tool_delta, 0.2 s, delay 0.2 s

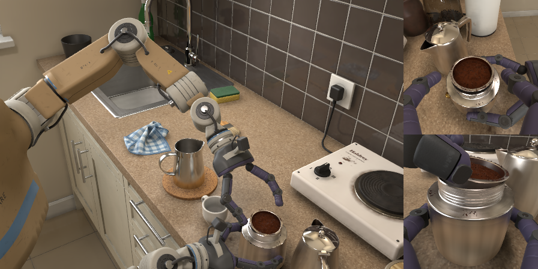R 132 656 611, 86 21 46, 47 0 -88, 91, tips 0 -55 146, 0 53 147. L 126 579 632, 48 55 -68, -83 3 -56, 79, tips 0 48 146, 0 -47 147. Camera 699, 0 53 85, 100 -1 0

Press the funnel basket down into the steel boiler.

R500500500500500500485t500510500i500483500 L499487493500500500501t500500500i500500500
